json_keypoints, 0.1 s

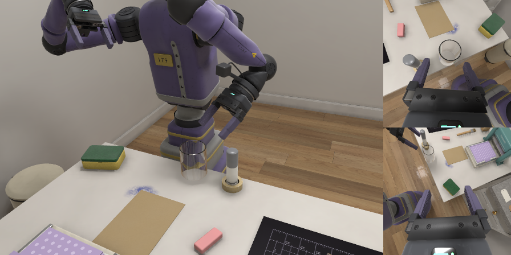R 327 -71 285, 40 66 -64, 92 -32 25, 68. L 327 239 113, 69 -40 -60, -50 -86 0, 68. Camera 884 492 459, -76 -42 -49, -46 89 -6
{"right": {"points": [279.3, -150.5, 360.8, 287.1, -57.5, 273.5, 367.7, -85.3, 295.5]}, "left": {"points": [244.1, 287.5, 185.2, 305.5, 201.6, 113.3, 349.4, 277.3, 113.6]}}

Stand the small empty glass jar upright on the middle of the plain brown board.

{"right": {"points": [279.0, -150.2, 360.9, 286.9, -57.2, 273.6, 367.5, -85.0, 295.7]}, "left": {"points": [243.1, 281.5, 167.3, 303.2, 194.3, 95.9, 348.2, 269.3, 95.8]}}
